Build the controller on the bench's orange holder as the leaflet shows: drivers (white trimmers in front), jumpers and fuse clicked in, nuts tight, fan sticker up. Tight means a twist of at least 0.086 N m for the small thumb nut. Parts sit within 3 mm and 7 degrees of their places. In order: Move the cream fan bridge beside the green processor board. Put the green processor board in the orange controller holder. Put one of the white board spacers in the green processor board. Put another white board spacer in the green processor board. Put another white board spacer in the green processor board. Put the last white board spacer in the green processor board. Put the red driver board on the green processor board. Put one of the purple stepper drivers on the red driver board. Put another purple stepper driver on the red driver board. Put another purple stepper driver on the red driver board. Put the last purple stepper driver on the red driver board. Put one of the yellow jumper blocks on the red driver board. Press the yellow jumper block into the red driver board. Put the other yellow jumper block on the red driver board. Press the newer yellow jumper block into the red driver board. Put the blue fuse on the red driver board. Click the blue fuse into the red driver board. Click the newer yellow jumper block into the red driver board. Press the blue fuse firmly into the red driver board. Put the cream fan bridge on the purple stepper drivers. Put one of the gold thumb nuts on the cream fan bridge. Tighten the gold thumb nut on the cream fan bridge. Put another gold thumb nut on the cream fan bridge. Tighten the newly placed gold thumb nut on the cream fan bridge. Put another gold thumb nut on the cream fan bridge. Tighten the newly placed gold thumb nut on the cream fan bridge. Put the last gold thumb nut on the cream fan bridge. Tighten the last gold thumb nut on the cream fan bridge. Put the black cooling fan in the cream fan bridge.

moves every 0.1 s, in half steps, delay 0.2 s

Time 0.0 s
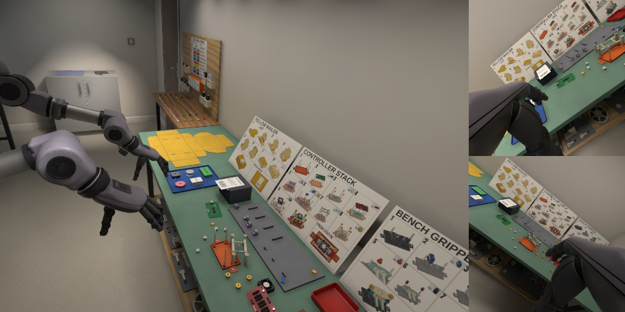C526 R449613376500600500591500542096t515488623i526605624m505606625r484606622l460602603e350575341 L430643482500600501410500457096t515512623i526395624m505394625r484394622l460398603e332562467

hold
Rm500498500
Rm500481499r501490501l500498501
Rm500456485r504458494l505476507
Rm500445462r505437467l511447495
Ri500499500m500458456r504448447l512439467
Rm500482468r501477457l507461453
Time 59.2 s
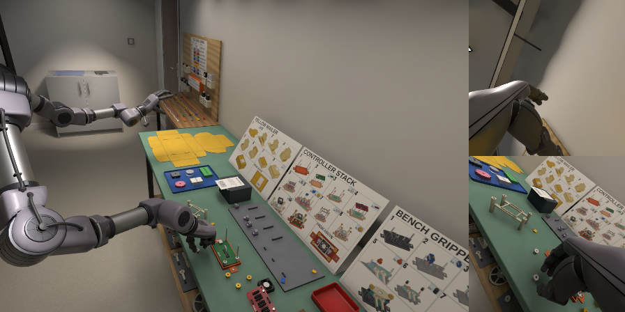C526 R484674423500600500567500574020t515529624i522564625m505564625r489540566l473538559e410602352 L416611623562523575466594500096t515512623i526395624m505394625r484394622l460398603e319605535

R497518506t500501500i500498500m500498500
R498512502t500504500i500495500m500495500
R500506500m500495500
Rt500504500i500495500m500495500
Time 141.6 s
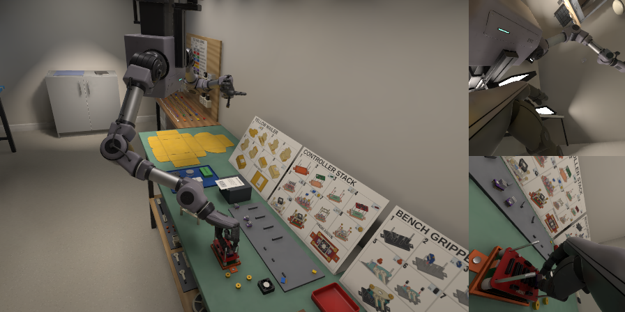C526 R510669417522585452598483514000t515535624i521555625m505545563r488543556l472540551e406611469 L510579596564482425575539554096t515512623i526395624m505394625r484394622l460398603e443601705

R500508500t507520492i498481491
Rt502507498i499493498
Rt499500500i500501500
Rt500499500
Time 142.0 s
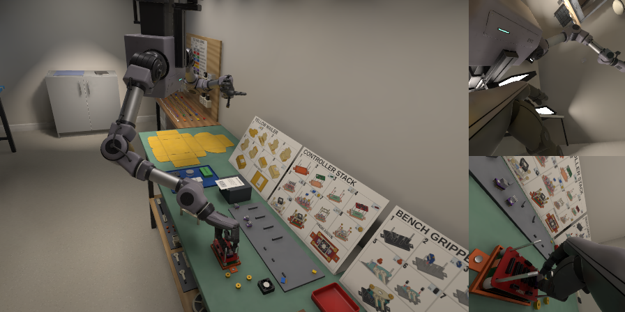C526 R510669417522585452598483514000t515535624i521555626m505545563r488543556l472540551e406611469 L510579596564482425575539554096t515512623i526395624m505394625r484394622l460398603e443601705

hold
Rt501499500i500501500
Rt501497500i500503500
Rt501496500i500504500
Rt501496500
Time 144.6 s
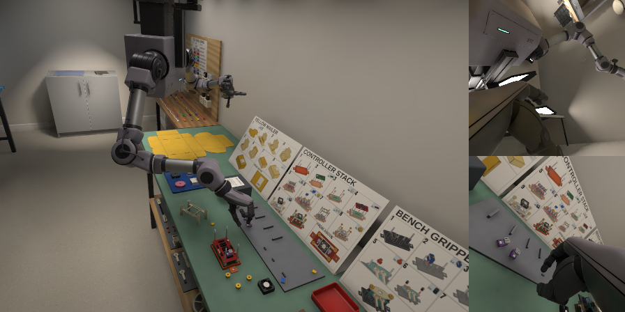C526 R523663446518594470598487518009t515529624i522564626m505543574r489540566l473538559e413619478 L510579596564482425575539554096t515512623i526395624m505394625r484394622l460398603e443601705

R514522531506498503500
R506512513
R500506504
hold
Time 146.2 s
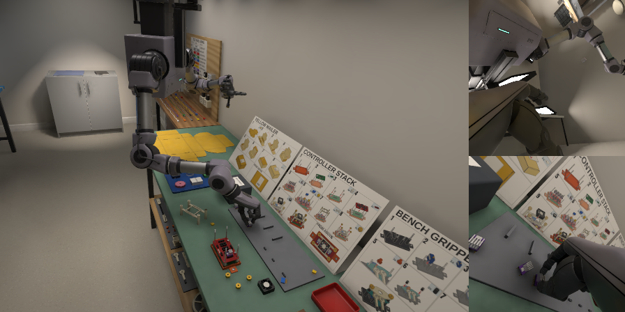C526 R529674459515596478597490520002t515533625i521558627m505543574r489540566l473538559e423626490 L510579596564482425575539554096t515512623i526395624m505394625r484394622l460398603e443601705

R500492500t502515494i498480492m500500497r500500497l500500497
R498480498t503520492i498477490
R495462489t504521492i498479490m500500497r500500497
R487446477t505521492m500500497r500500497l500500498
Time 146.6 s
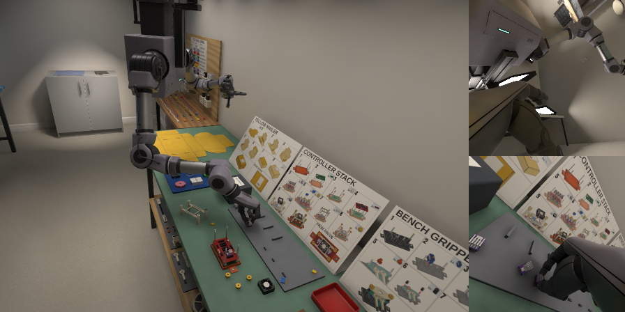C526 R529674459515596478597490520000t514534625i521556626m505543573r489540565l473538558e423626490 L510579596564482425575539554096t515512623i526395624m505394625r484394622l460398603e443601705

R479440458502502500500t506521493m500500497l500500498
R469446441502504500500m500500497r500500497l500500498
R458464424500504498500t507521493m500500497r500501497l500501498
R454482417500504498500
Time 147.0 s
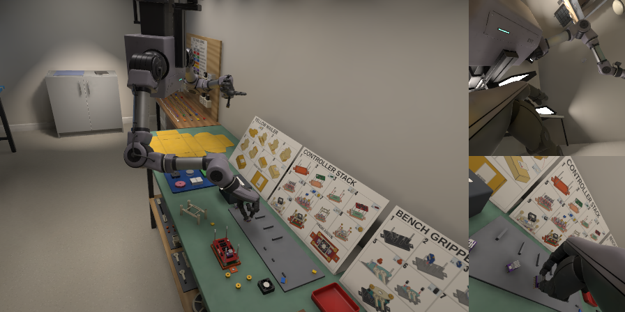C526 R527663455515596478597489520000t512535624i521555626m505543569r489540561l473538555e419622481 L510579596564482425575539554096t515512623i526395624m505394625r484394622l460398603e443601705

R449494412t507521492m500500497r500501498l500501498
R451500411502504500500
R458508421502504498500m500501498r500501498l500501498
R464518434
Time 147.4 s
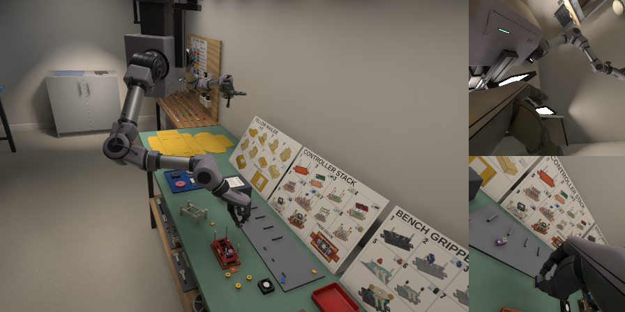C526 R517658437515596478598489517000t513535624i521555626m505543566r488541558l473539553e408607464 L510579596564482425575539554096t515512623i526395624m505394625r484394622l460398603e443601705

R472530455500502500500
R484536472
R495532489
R498522496
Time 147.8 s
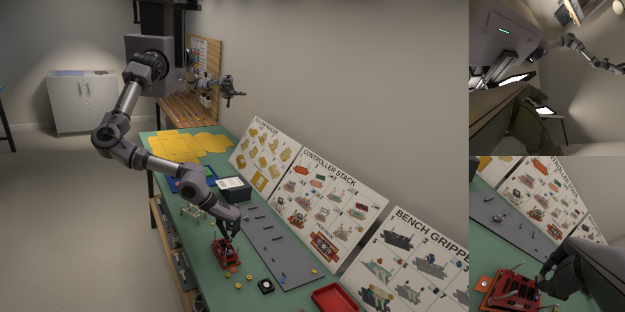C526 R509662423515596479598488515000t513535624i521555626m505544564r488542556l472540551e405598458 L510579596564482425575539554096t515512623i526395624m505394625r484394622l460398603e443601705

hold
R500502500t508521492m500501499r500501500l500501500
hold
hold
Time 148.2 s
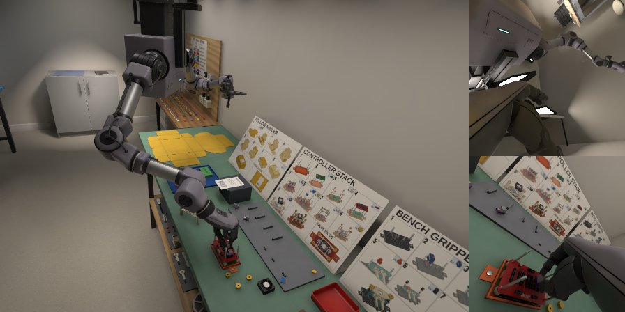C526 R508667421515597479598488515000t513535624i521555626m505544564r488542556l472540551e406601459 L510579596564482425575539554096t515512623i526395624m505394625r484394622l460398603e443601705

R504504503491506505500
R507506505483510510500
R507506505489508507500
R502506500
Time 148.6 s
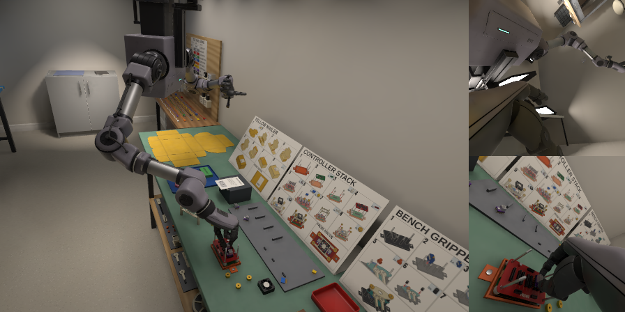C526 R508667421513596476599490513000t514535624i521555626m505545563r488543556l472541551e407603461 L510579596564482425575539554096t515512623i526395624m505394625r484394622l460398603e443601705

R502504498
R502504502
R500504502501500496500
R498504500505500489500
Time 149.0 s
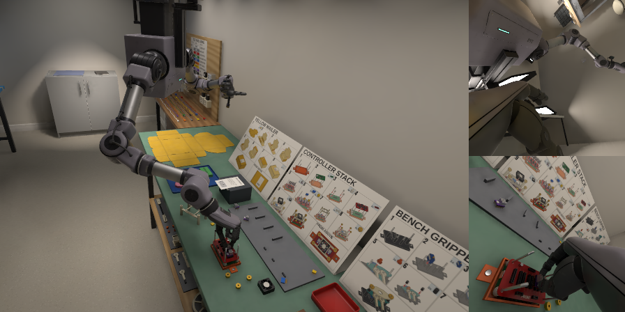C526 R509668421509595470599494510000t514535624i521555626m505545563r488543556l472541551e408606464 L510579596564482425575539554096t515512623i526395624m505394625r484394622l460398603e443601705

R494504499506500485500
R492506499508500483500
R494508501
R496512500
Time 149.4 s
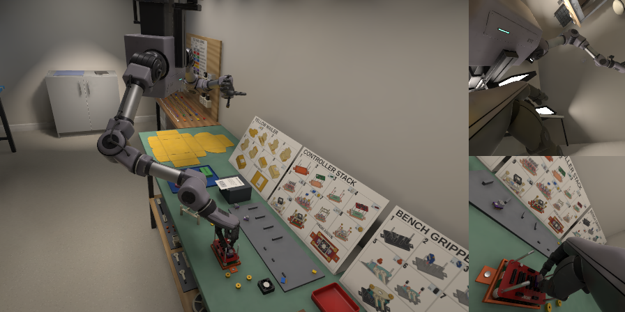C526 R509668421515595473599487510000t514535624i521555626m505545563r488543556l472541551e406605463 L510579596564482425575539554096t515512623i526395624m505394625r484394622l460398603e443601705

hold
hold
Rt507525490i498477489
Rt508527489i498475487
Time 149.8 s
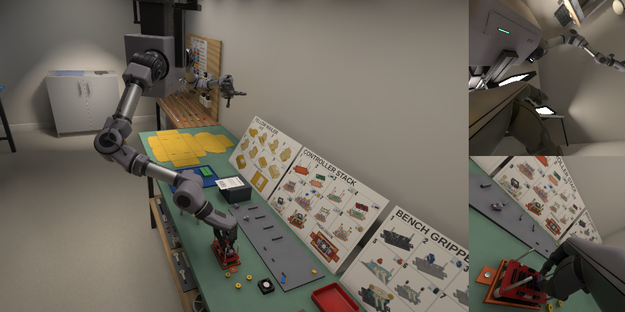C526 R508668421520595475598482510000t514535624i521555626m505545563r488543556l472541551e404604462 L510579596564482425575539554096t515512623i526395624m505394625r484394622l460398603e443601705

R499512504
R499514504
R499516504
R497516504
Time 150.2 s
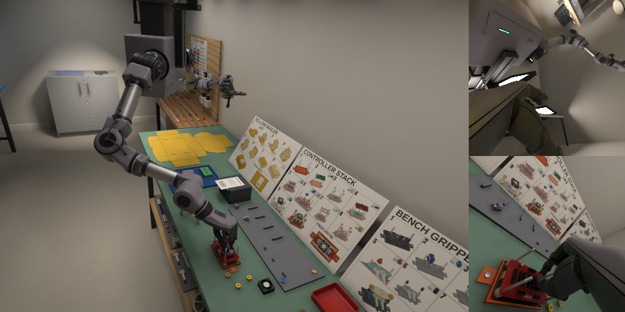C526 R508668421520595474598482510000t514535624i521554625m505545563r488543556l472541551e404604462 L510579596564482425575539554096t515512623i526395624m505394625r484394622l460398603e443601705

R499518504
R499518504
Rt505526489i498475487
hold
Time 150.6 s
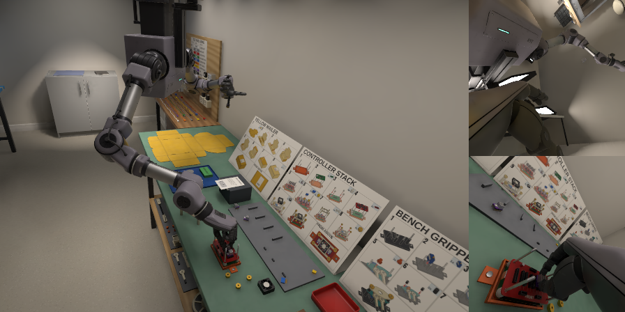C526 R508669421520595474598482510000t513535624i521555625m505545563r488543556l472541551e404604463 L510579596564482425575539554096t515512623i526395624m505394625r484394622l460398603e443601705

hold
R496512502
hold
R496512502
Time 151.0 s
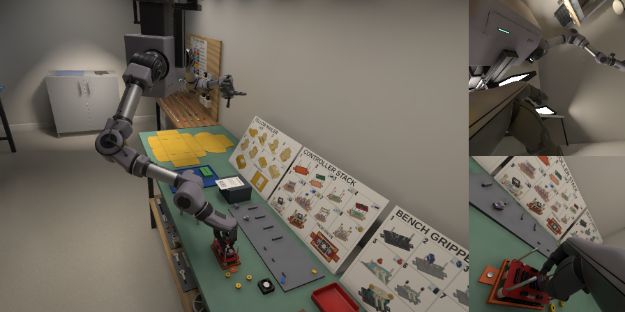C526 R508670422519595474598482510000t512535624i521555625m505545563r488543556l472541551e405605463 L510579596564482425575539554096t515512623i526395624m505394625r484394622l460398603e443601705

hold
R498508500
R500502498
R500498498
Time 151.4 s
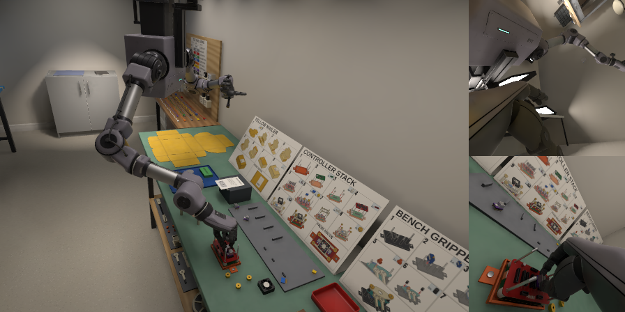C526 R508670422520595475598482510000t512535624i521555626m505545563r488543556l472541551e405605463 L510579596564482425575539554096t515512623i526395624m505394625r484394622l460398603e443601705

R500494498
R500492498
hold
hold
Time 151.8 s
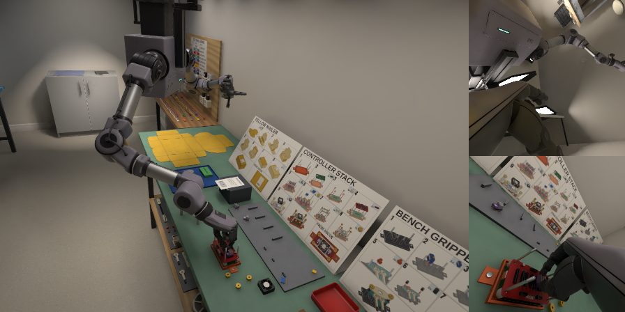C526 R508669421519595475598483510000t512535624i521554625m505545563r488543556l472541551e405604463 L510579596564482425575539554096t515512623i526395624m505394625r484394622l460398603e443601705

R500500500
hold
R500504500
R500508500t506520493i499480491
Rt502507498i499493497
Rt500499500i500500499
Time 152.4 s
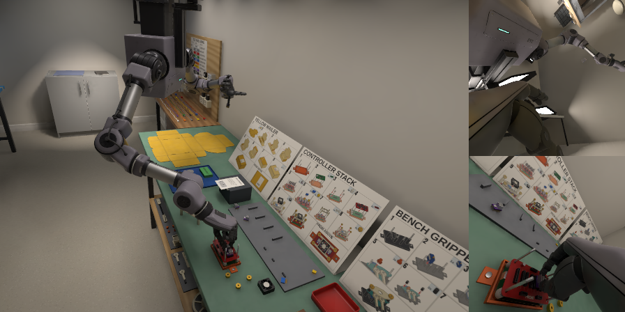C526 R508669421520595475598482510000t512535624i521554625m505545563r488543556l472541551e405604462 L510579596564482425575539554096t515512623i526395624m505394625r484394622l460398603e443601705

Ri500501500
Rt500499500
Rt500499500i500501500
Rt500497500i500502500
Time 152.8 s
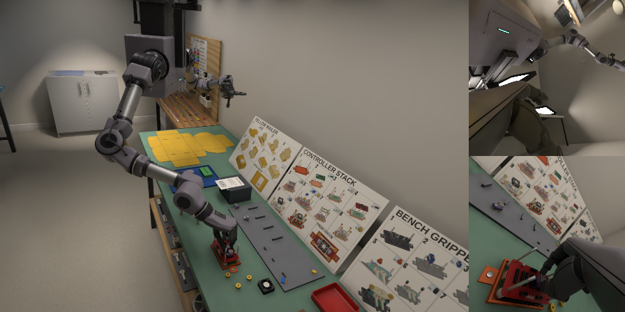C526 R508669421519595475598482510002t512534624i521557626m505545563r488543556l472541551e405604463 L510579596564482425575539554096t515512623i526395624m505394625r484394622l460398603e443601705

Rt501495500i500505499m500499503r500499503l500499502
Rt503495500m500498507r500499505l501498505
Rt503496501i500503500m500498507r500499505l501498506
Rt503497501m500499507r500499505l500498505
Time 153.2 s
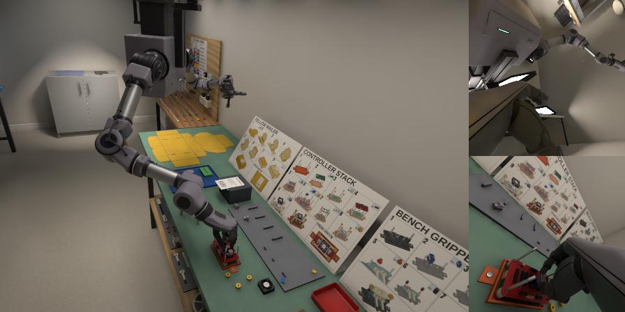C526 R508669421519595475598482510005t512532624i521559626m505545563r488543556l472540551e405604463 L510579596564482425575539554096t515512623i526395624m505394625r484394622l460398603e443601705

Rt503499500m500500505r500499505l500499503
Rr500498504l500500502
hold
Rt500502500l500500501
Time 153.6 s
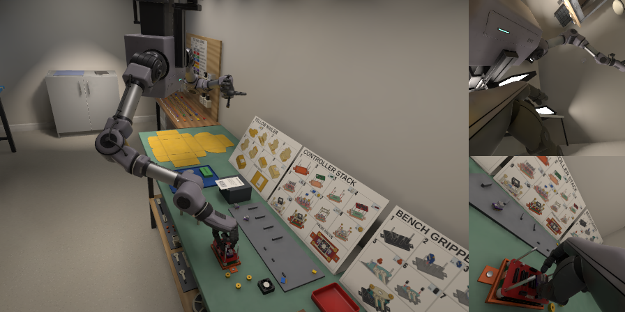C526 R508669421520595475598482510010t515528625i522562626m505543572r489541563l473538558e405604463 L510579596564482425575539554096t515512623i526395624m505394625r484394622l460398603e443601705

Rt499502500m500500501
R500498500
R500488500t499502500
R502474500
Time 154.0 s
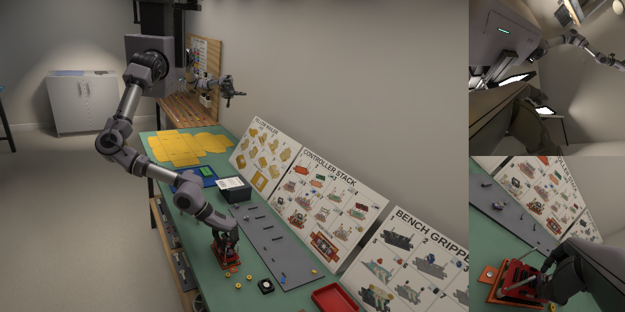C526 R508670421519595475598482510009t516529624i522562626m505543574r489540566l473538559e405604463 L510579596564482425575539554096t515512623i526395624m505394625r484394622l460398603e443601705

R500458500
R500448500t500499500i500502500
R500452500
R502464504502502500500i500501500
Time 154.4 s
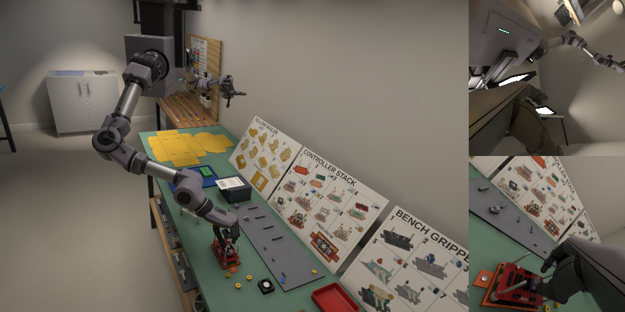C526 R508664421520595475598482510007t515530624i522562626m505543574r489540566l473538559e403600460 L510579596564482425575539554096t515512623i526395624m505394625r484394622l460398603e443601705

R506482515504506501500
R512494533506510503500
R523500556509518505500
R531500575513524506500
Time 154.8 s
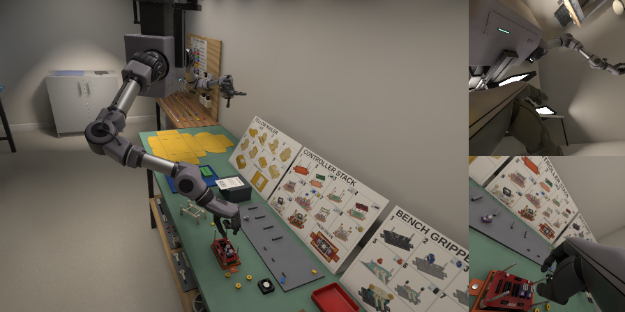C526 R509656423519595476598483508009t515529624i522563626m505543574r489540566l473538559e401594456 L510579596564482425575539554096t515512623i526395624m505394625r484394622l460398603e443601705

R535500588517530506500
R538498592517532506500
R540498596519532506500
R538500594519532504500
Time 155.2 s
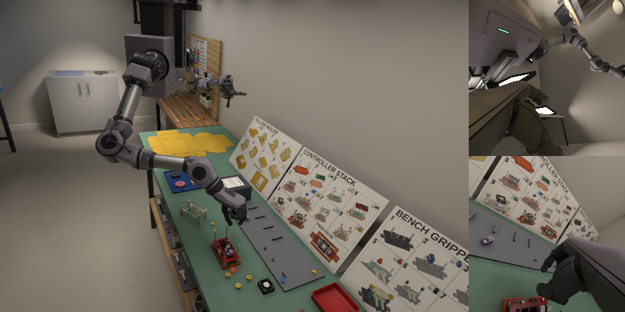C526 R514656438511598482599487489009t515529624i522563626m505543574r489540566l473538559e406608466 L510579596564482425575539554096t515512623i526395624m505394625r484394622l460398603e443601705

R535504588516530502500
R527512575514524502500
R520526552510516503500
R512538531506510501500
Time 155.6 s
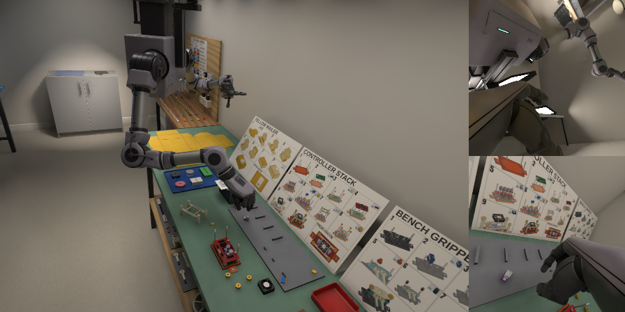C526 R522656458506600494593492465009t515529624i522563626m505543574r489540566l473538559e418625487 L510579596564482425575539554096t515512623i526395624m505394625r484394622l460398603e443601705

R504548514
R500548504500502500500
R500536500
R500520500
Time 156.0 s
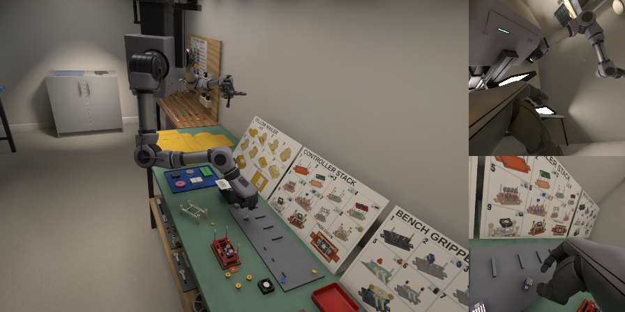C526 R525664466504600499590496456009t515529624i522563626m505543574r489540566l473538559e424630499 L510579596564482425575539554096t515512623i526395624m505394625r484394622l460398603e443601705

R500508500
hold
hold
R504510503500508500500
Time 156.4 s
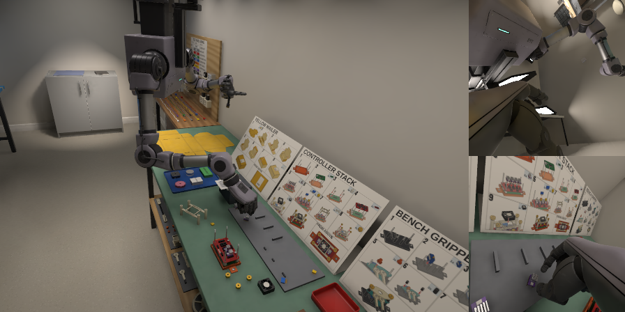C526 R525669466504600499590496456009t515529624i522563626m505543574r489540566l473538559e424630501 L510579596564482425575539554096t515512623i526395624m505394625r484394622l460398603e443601705

R509522507500514500500
R509522509502510500500
R505518505t500502500i500498500
R502512500t500505500i500495500
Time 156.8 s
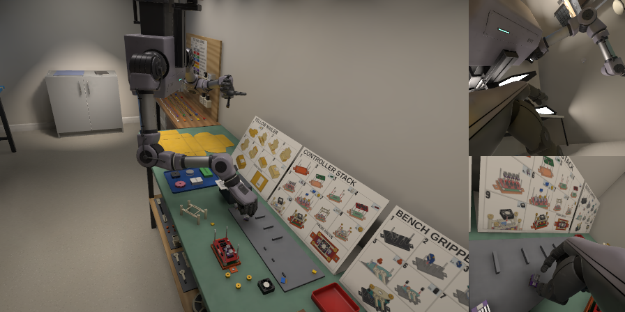C526 R526671467504600499587496451009t515529624i522563626m505543574r489540566l473538559e425631504 L510579596564482425575539554096t515512623i526395624m505394625r484394622l460398603e443601705

R500508500
Rt500504500i500495500
R500502500t500504500i500495500
Rt500504500i500499500
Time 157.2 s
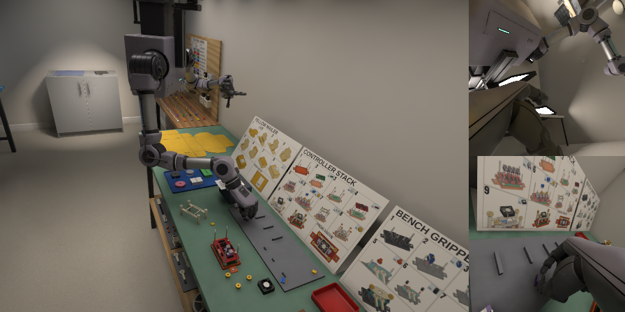C526 R527674468504600499586496450004t515533624i522559626m505543574r489540566l473538559e426631505 L510579596564482425575539554096t515512623i526395624m505394625r484394622l460398603e443601705

Rt500504499i499495498
R500500500t501511496i499488495m500500497r500501498l500500498
R500490500t502518493i498481492r500500497
R498476496t502519492i498480491m500500497l500500497
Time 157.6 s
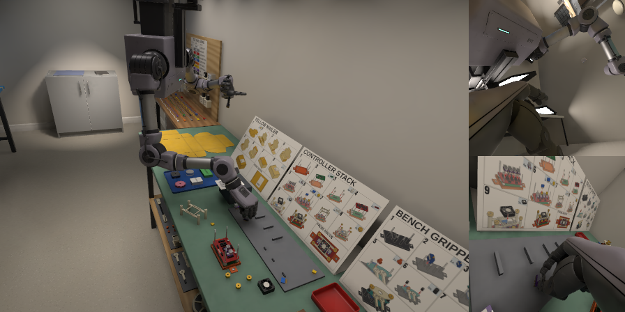C526 R527674468504600499587496450001t515534625i521558626m505543574r489540566l473538559e426631505 L510579596564482425575539554096t515512623i526395624m505394625r484394622l460398603e443601705

R492454485500494500500t504519493m500500497r500500497
R484436468500488500500m500500497r500500497l500500498
R473424443500476500500m500500497l500500498
R464424422500468500500t506519493m500500497r500501497l500500498
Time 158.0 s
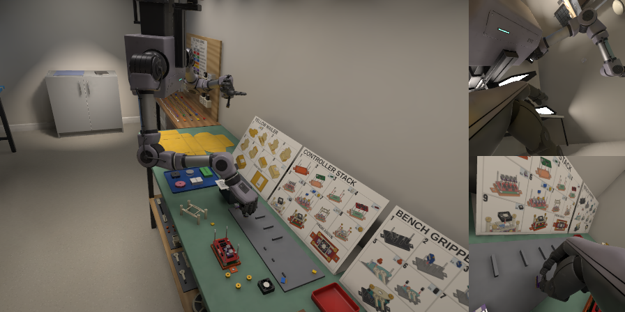C526 R526667466504600499588496453000t512536624i521556625m505543570r489540562l473538556e425631502 L510579596564482425575539554096t515512623i526395624m505394625r484394622l460398603e443601705

R457428409500460500500
R452438405500458500500m500500497r500501497l500501498
R450456403502456500500
R452476401502456500500t506519493m500500497r500501498l500501498
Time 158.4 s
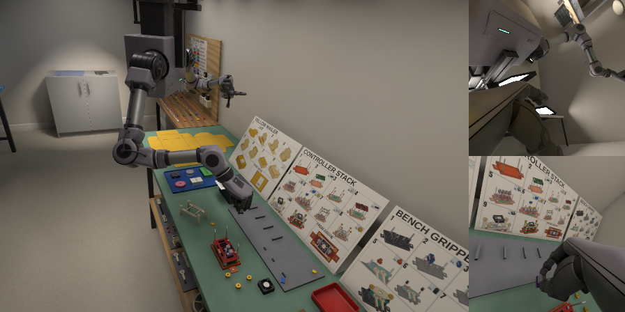C526 R518652449504600499597496476000t513536624i521556625m505543567r488541558l473538554e414617474 L510579596564482425575539554096t515512623i526395624m505394625r484394622l460398603e443601705

R461500414502464500500
R469522427502472500500
R478546452502482500500t507519493m500501499r500501499l500501499
R487560475500490498500
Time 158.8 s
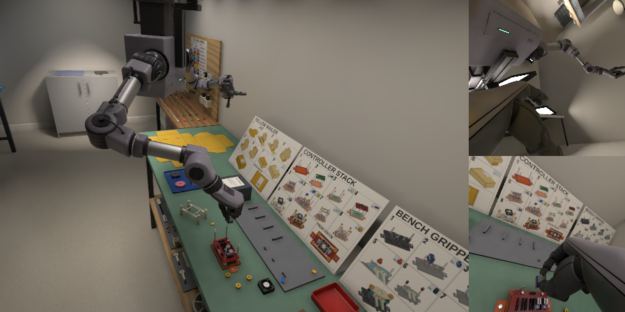C526 R508649430504600501600496504000t513536624i521556625m505543564r488542556l473539552e406585450 L510579596564482425575539554096t515512623i526395624m505394625r484394622l460398603e443601705

R495564495500496500500
R498562500
R500546500
R500528498498500500500
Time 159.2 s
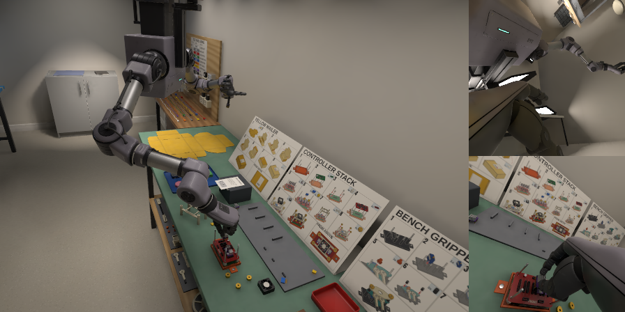C526 R506662426504600503599496511000t514535624i521556625m505544563r488543555l472540551e409593453 L510579596564482425575539554096t515512623i526395624m505394625r484394622l460398603e443601705

R500514498
hold
hold
hold
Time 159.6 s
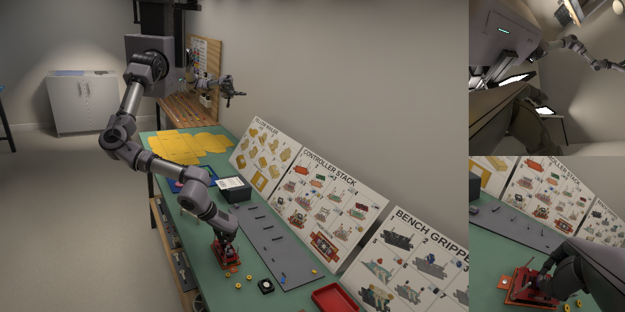C526 R506667425504600502599496512000t514535624i521556625m505544563r488543555l472540551e411599457 L510579596564482425575539554096t515512623i526395624m505394625r484394622l460398603e443601705

R498500500504502485500
R498502498507504475500
R496504497506504481500
R498506498
R498504498
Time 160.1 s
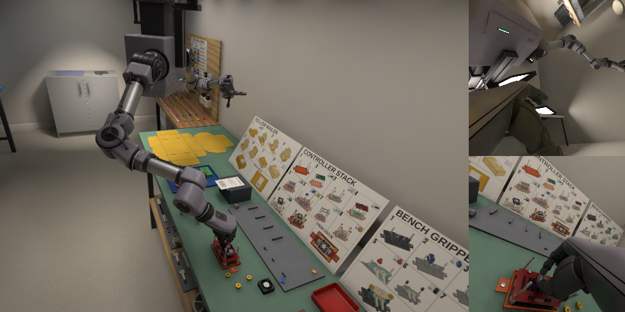C526 R506667425513599504599486510000t514535624i521556625m505544563r488543555l472540551e409597456 L510579596564482425575539554096t515512623i526395624m505394625r484394622l460398603e443601705

R496502497
R498502498497500504500
R502502502495500511500
R505504505494500515500
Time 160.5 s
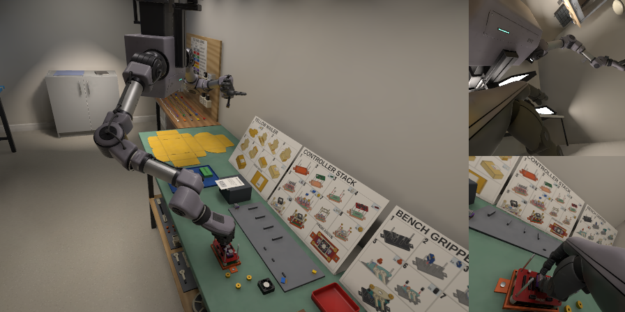C526 R506668425517598505598483509000t514535624i521556625m505544563r488543555l472540551e408596456 L510579596564482425575539554096t515512623i526395624m505394625r484394622l460398603e443601705

R506504503494500515500
R502506504495500511500
R500510504
hold
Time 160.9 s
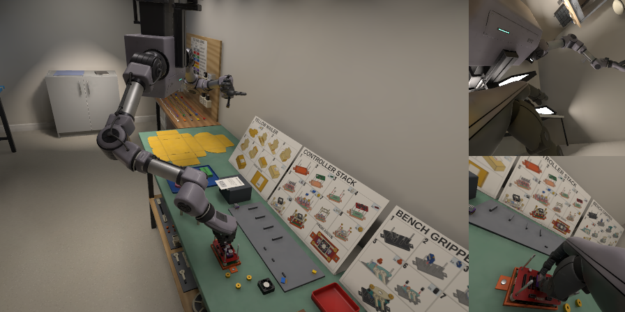C526 R506668425507600501599492510000t514535624i521556625m505544563r488543555l472540551e410599458 L510579596564482425575539554096t515512623i526395624m505394625r484394622l460398603e443601705

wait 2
Rt506524491i498477489m500501500l500501500
Rt507525490i498476488
R499510504
R499512504
R497514504
